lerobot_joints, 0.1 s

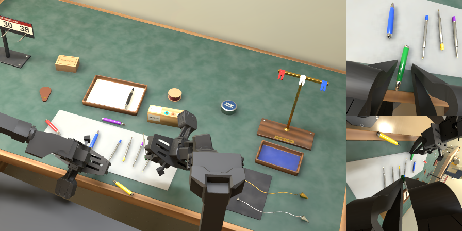R joints 23 2 134 78 39 -58, 351 -210 109, 17 74 -65, -38 65 65, 5. L joints 73 50 63 -34 62 -92, 325 -49 12, 51 1 -86, 0 -100 -1, 26. Camera -502 -581 1220, 66 24 -72, 40 -91 6
{"right_j1.pos": 23.0, "right_j2.pos": 1.6, "right_j3.pos": 134.0, "right_j4.pos": 78.0, "right_j5.pos": 39.2, "right_j6.pos": -57.7, "right_grip.pos": 7, "left_j1.pos": 72.9, "left_j2.pos": 50.2, "left_j3.pos": 62.6, "left_j4.pos": -34.0, "left_j5.pos": 62.4, "left_j6.pos": -92.4, "left_grip.pos": 40}

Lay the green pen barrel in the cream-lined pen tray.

{"right_j1.pos": 23.0, "right_j2.pos": 1.7, "right_j3.pos": 134.0, "right_j4.pos": 78.0, "right_j5.pos": 39.2, "right_j6.pos": -57.7, "right_grip.pos": 1, "left_j1.pos": 72.9, "left_j2.pos": 50.2, "left_j3.pos": 62.6, "left_j4.pos": -34.0, "left_j5.pos": 62.2, "left_j6.pos": -92.2, "left_grip.pos": 8}
